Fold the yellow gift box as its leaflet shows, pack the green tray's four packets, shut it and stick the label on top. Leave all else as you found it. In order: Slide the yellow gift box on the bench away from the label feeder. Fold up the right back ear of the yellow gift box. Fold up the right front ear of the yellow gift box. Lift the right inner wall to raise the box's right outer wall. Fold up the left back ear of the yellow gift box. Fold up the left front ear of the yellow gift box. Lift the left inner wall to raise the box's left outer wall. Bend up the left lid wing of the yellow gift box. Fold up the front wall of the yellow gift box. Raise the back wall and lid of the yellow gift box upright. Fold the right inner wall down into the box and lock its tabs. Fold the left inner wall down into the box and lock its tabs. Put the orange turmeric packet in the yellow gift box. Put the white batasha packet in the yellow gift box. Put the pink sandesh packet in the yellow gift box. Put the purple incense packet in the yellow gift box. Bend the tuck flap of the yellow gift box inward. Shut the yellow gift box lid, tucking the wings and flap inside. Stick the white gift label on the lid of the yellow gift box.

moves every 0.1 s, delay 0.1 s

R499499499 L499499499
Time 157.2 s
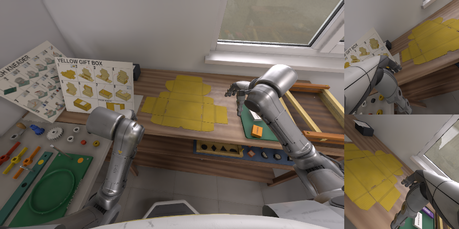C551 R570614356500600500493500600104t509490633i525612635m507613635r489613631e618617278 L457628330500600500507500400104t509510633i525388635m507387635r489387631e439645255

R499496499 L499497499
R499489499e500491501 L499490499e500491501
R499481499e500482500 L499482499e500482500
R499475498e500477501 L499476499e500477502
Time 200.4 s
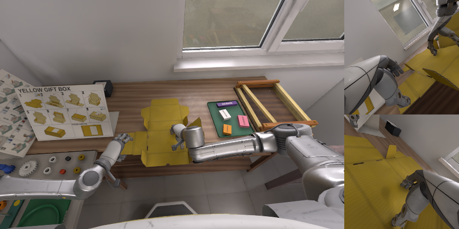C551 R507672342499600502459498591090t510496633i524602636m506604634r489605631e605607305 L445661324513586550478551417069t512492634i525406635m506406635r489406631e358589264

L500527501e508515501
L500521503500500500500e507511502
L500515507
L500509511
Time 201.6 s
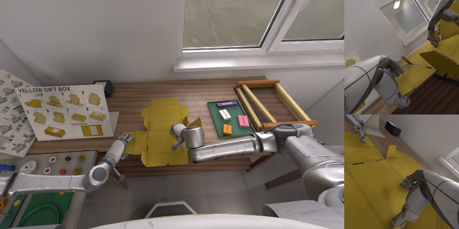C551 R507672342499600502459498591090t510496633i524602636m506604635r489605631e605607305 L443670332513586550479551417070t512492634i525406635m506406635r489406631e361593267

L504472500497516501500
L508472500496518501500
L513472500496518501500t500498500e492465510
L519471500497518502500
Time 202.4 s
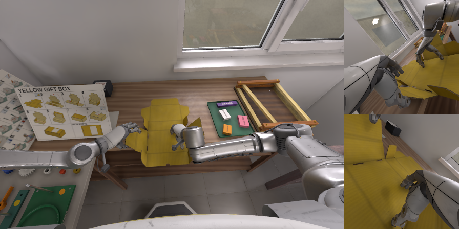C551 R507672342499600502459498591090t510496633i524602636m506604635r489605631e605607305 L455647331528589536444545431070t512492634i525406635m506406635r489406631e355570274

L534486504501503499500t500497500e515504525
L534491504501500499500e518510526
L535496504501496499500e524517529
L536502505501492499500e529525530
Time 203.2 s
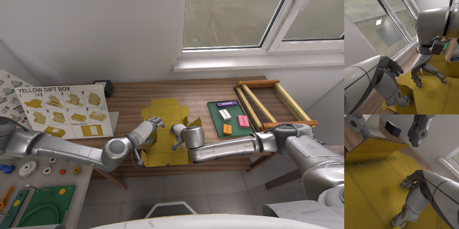C551 R507672342499600502459498591090t510496633i524602636m506604635r489605631e605607305 L484644335526588540452548427068t512491634i525406635m506406635r489406631e376584297

L504502500
hold
Lt500500501
Lt500501500
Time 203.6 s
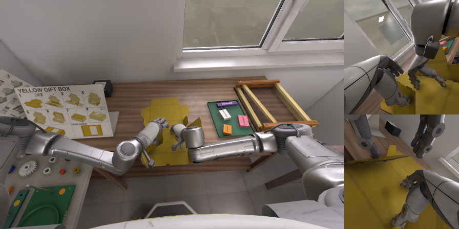C551 R507672342499600502459498591091t510496633i525602636m506604635r489605631e605607305 L488645335524588542456548424067t512490634i525406635m506406635r489406631e381588299

hold
L500501501t500502500
hold
L500500501
Lt500501500
hold
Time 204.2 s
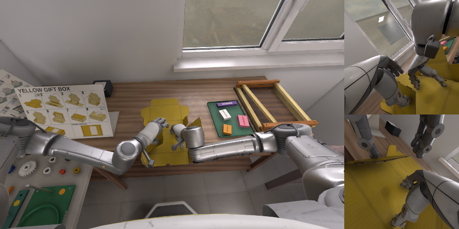C551 R507672342499600502459498591091t510496633i525602636m506604634r489605631e605607305 L488645336524588542456548424069t512492634i525406635m506406635r489406631e381588299

L500498500i500502500m500501500r500501500
L494482500t501497500i500504500m500504500r500504500
L487464500t500493500i500505500m500502500e485472500
L485459502500499500500t501479498i499511499m500506499r500502500e483465501
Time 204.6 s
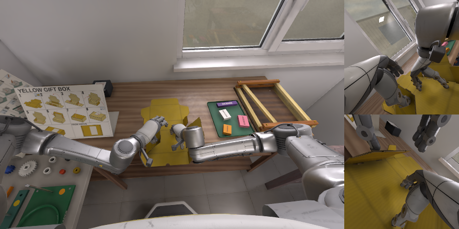C551 R507672342499600502459498591091t510496633i525602636m506604634r489605631e604607305 L486640336524588542456548424065t512491634i525409635m506409635r489408631e379586299

L486465506498498501500t502467494i499518498m500510498
L485477516494496502500t499505500i500497500m501500500
L485489527490494502500i501490501m500496501
L486500535488492503500e501471511
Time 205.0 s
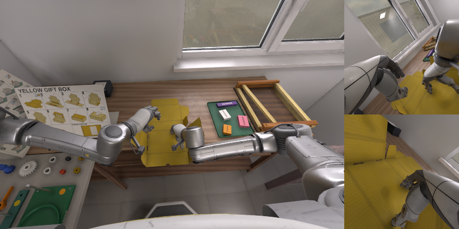C551 R507672342499600502459498591091t510496633i525602636m506604634r489605631e605607305 L478628342520591535460540418053t513481634i524414635m507412635r489409631e373569300

L487507538486491503500e508473515
L486510540485490504500e510473516
L486511541485490504500e515474518
L486511542485490504500e518475519
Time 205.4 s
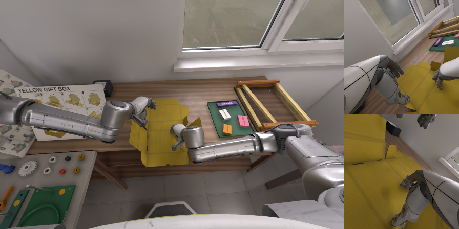C551 R507672342499600502459498591091t510496633i525602636m506604634r489605631e605607305 L473631356513597519469522407061t512488634i525410635m506410635r489409631e376560305

L486511542486490504500e519478518
L486512542486490504500e525479521
L485512541485490504500e527480521
Re500505494 L485511541485490504500e532482521
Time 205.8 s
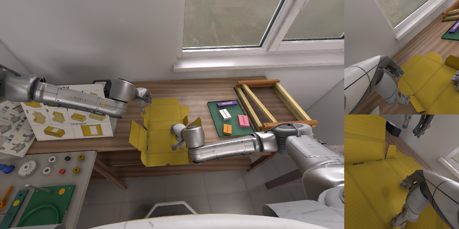C551 R507672341499600502459498591091t510496633i525602636m506604634r489605631e605607305 L466637374506600497482498402062t512488634i525410635m506410635r489409631e384550313

L486513541485490504500
L486512541486490504500
L486512540487491504500
L488515533489493504500
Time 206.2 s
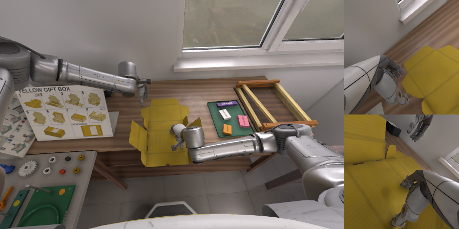C551 R507672341499600502459498591091t510496633i525602636m506604634r489605631e604607305 L460642391503597475497475403062t512488634i525410635m506410635r489409631e399544322

L491519525492494503500
L495527516495496502500
L497534510e522530505
R502513496504500500500 L498538506e520530503
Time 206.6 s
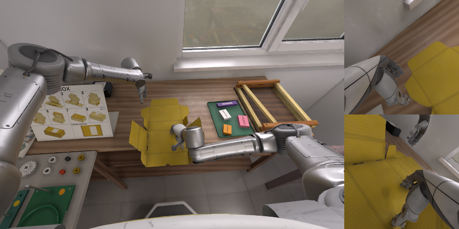C551 R507672341499600502459498591091t510496633i525602636m506604634r489605631e604607304 L457651401503593464505464407062t512488634i525410635m506410635r489409631e413552327

R503513495508500501500 L499536505
R503512494510500501500 L499529501500500501500
R503513494510501501500 L500521498
R502513495507500501500 L501515493
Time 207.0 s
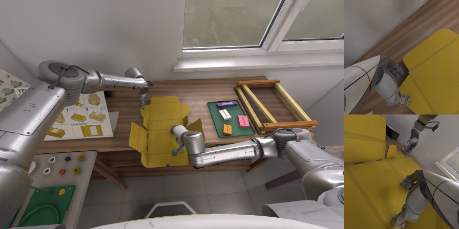C551 R507672340499599512459489591091t510497633i525604636m506605634r489605631e605609301 L457665403502593463505463407062t512488634i525410635m506410635r489409631e421564327

R502514497504500501500 L500510489
L500505487
L500502486
L501499487
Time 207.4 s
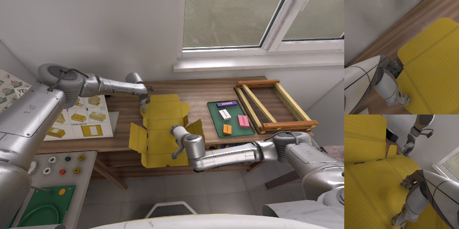C551 R507671340499599516459485590091t510498633i525604636m506605634r489605631e605612300 L457668398502593464506464407062t512488634i525410635m506410635r489409631e419565327

L500496489
L501493491
L500488493e494487500
R502514500498501501500 L501480488e489480499
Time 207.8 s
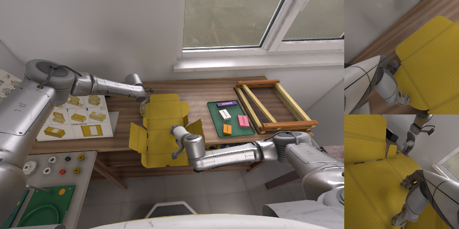C551 R507671340499599516459485590091t510497633i525604636m506605634r489605631e605611300 L457666394502593464506464407063t512488634i525408635m506410635r489409631e414562326

R502515501495501501500 L502471481e484473498
R502515501494501501500 L502469476i500504500e481471495
R502515500494501500500 L502471473e481473494
R502515501494501500500 L502474470i500505501e481476492
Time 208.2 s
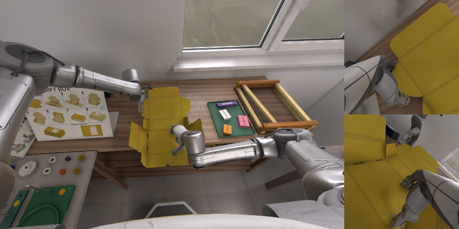C551 R507672341499600509459492591091t510497633i525603636m506604634r489605631e605610301 L458654386502594465506465407063t512488634i525408635m506410635r489409631e407551325

R502515500494501500500 L502477467e483478492
R503514499496501500500 L503480465i500505501
L503482464i500505500
L503484463
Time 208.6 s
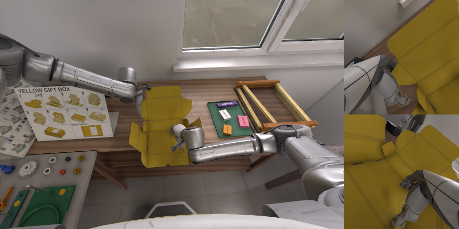C551 R507672341499600502459498591092t510496633i526603636m506604634r489605631e605607304 L458644372502594465506465407062t512488634i525409636m506410635r489409631e398540321

Rm500501501 L503486463i500505500
L503488462e488489491
L503491463e490490492
L502495476
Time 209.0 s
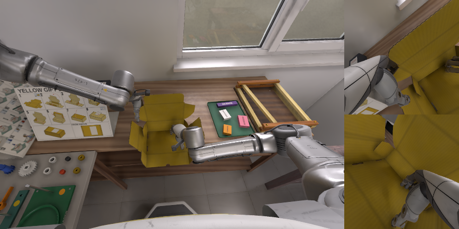C551 R507672341500600502459498591092t510496633i526604636m506604634r489605631e605607305 L459636354502594465506465406062t512488634i525411636m506410635r489409631e390533315

L501499491i500503500
hold
Li500502500
L499500500t500501500i500500499m500499500r500499500
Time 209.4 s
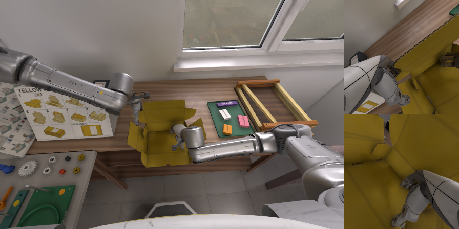C551 R507672341499600502459498591092t510496633i526604636m506604634r489605631e605607304 L460636352502593464505464407061t512488634i525412636m506410635r489409631e389533315

L486497500t499505500i500496500m500495500r500495500
L471495499t499508500i500491500m500492500r500492500
L469494496502502500500i500492500
L477496493505504500500i500495500
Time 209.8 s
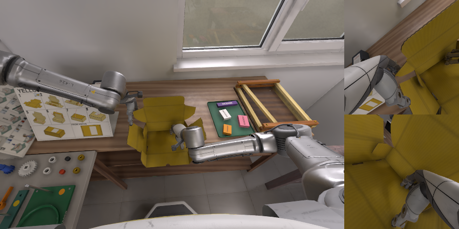C551 R507672341499600502459498591092t510496633i526604636m506604634r489605631e604607304 L451635352502594465505465407075t511494634i525402635m506404635r489403631e384532311

L489498488509508500500i500498500
L501501483512511499500
L511503481513512499500i500501500
L517504481514512498500i501502500e492521494
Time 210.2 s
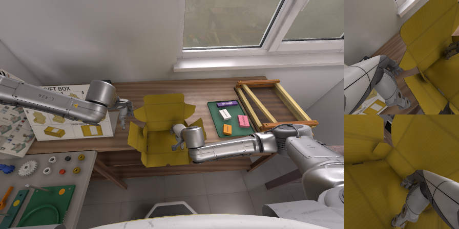C551 R507672341500600502459498591092t510496633i525603636m506604634r489605631e605607305 L448634347499598479493479402080t511496634i524398635m506402635r489401631e375534304

L522506482515512498500i502502500e495527497
L526508481515511497500i502502500
L529511481515510496500
L531513481515510496500i501502500
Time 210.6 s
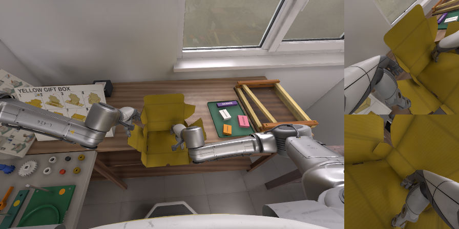C551 R507672341500600502459498591092t510496633i525604636m506604634r489605631e605607305 L457637340501600502477502403079t511496634i525401635m506402635r489401631e371546302

L530515479516509495500
L527516478517507494500e506550496
L522517476517505494500i500499500
L519518474517504494500
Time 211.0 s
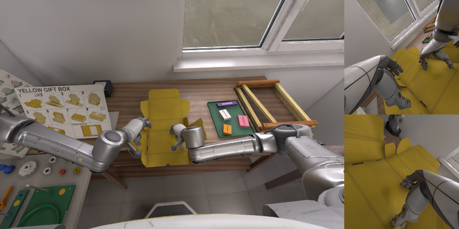C551 R507672342500600502459498591092t510496633i526604636m506604634r489605631e605607305 L469643331510596526467527410078t511496634i525402635m506402635r489401631e373567301

L515520471517502494500e507554483
L512520470517501493500e509551480
L510520470518500493500e510548479
L510522470517500493500e513546479
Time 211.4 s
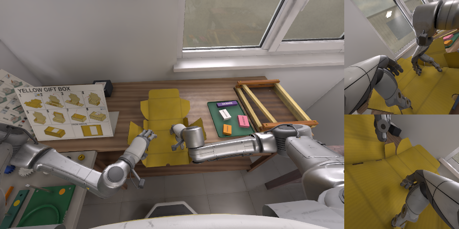C551 R507672342500600502459498591092t510496633i526604636m506604634r489605631e605607305 L475650320520585549468553421079t511496634i525401635m506402635r489401631e376589294

L510526472515500494500e516543479
L509530475513500495500e517538481
L507532481508500497500e516529485
L505534488e513522489
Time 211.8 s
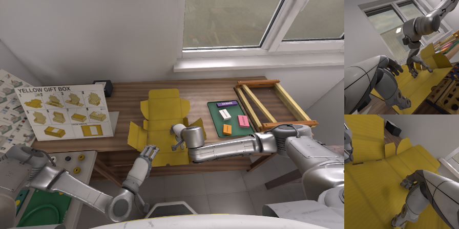C551 R507672342500600502459498591092t510496633i526604636m506604634r489605631e605607305 L479661309526570566474571435079t511496634i525401635m506402635r489401631e383608285

L504529494500500500500e510514493
L503522498e507509496
L501515504e505504500
L501511508
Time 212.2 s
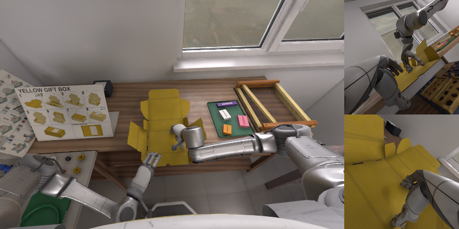C551 R507672342500600502459498591092t510496633i526604636m506604634r489605631e604607305 L480672307527569567474572436079t511496634i525401635m506402635r489401631e387616281

L501506506
hold
L500500500
hold
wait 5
